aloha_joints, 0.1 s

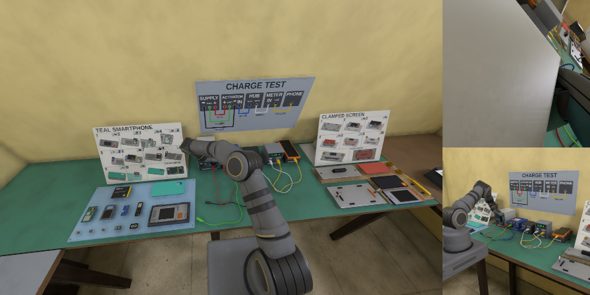R joints -8 59 36 66 -60 91 138, 529 141 49, 0 0 -100, 4 -100 0, 6, tips 13 30 104, 20 49 105, 5 48 105. Torso joints 514. Base. Head -6 44. Camera 21 151 690, 72 -7 -70, -10 -99 0
[-0.145, 1.033, 0.622, 1.159, -1.047, 1.593, 2.416, 0.07, 0.013, 0.030, 0.104, 0.020, 0.049, 0.105, 0.005, 0.048, 0.105, 0.514, 0.000, 0.000, 0.000, -0.101, 0.769]

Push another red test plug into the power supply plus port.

[-0.155, 1.050, 0.617, 1.122, -1.053, 1.598, 2.401, 0.00, 0.018, 0.056, 0.093, 0.017, 0.036, 0.100, 0.004, 0.037, 0.099, 0.514, 0.000, 0.000, 0.000, -0.100, 0.769]
